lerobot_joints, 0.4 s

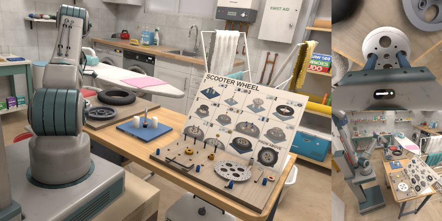R joints -43 54 6 71 -6 55 -80, 503 457 38, 0 -1 -100, -77 -64 1, 57. Torso joints 549. Base. Camera -304 -491 482, 82 45 -35, 51 -85 10
{"j1.pos": -42.5, "j2.pos": 54.2, "j3.pos": 6.2, "j4.pos": 71.1, "j5.pos": -6.3, "j6.pos": 55.3, "j7.pos": -80.0, "grip.pos": 52, "t1.pos": 548.7, "forward.pos": 0.0, "left.pos": 0.0, "turn_left.pos": 0.0}

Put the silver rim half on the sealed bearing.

{"j1.pos": -41.4, "j2.pos": 50.7, "j3.pos": 6.6, "j4.pos": 73.0, "j5.pos": -6.2, "j6.pos": 56.9, "j7.pos": -80.7, "grip.pos": 43, "t1.pos": 549.0, "forward.pos": 0.0, "left.pos": 0.0, "turn_left.pos": 0.0}
